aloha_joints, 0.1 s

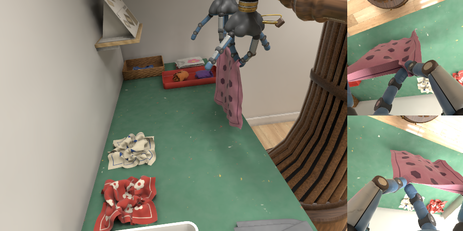R joints 45 105 -105 139 85 -62 29, 464 -95 358, 6 13 -99, 42 90 14, 0, tips 0 -9 178, 140 0 161, 0 11 178, -140 0 161. L joints 57 74 -93 141 75 -92 20, 462 143 339, 6 -13 -99, -45 88 -14, 0, tips 0 12 180, 146 0 157, 0 -5 172, -146 0 157. Torso joints 482. Base. Camera 731 965 644, 0 -85 -52, -99 7 -10
[0.992, 1.299, -1.625, 2.453, 1.303, -1.613, 0.346, 0.00, 0.000, 0.012, 0.180, 0.146, 0.000, 0.157, 0.000, -0.005, 0.172, -0.146, 0.000, 0.157, 0.779, 1.838, -1.825, 2.426, 1.479, -1.081, 0.514, 0.00, 0.000, -0.009, 0.178, 0.140, 0.000, 0.161, 0.000, 0.011, 0.178, -0.140, 0.000, 0.161, 0.482, 0.000, 0.000, 0.000]

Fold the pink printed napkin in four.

[0.992, 1.297, -1.628, 2.447, 1.302, -1.612, 0.341, 0.00, 0.000, 0.003, 0.175, 0.146, 0.000, 0.157, 0.000, 0.008, 0.163, -0.146, 0.000, 0.157, 0.777, 1.836, -1.828, 2.421, 1.482, -1.081, 0.509, 0.00, 0.000, -0.005, 0.176, 0.140, 0.000, 0.160, 0.000, 0.000, 0.171, -0.140, 0.000, 0.161, 0.482, 0.000, 0.000, 0.000]
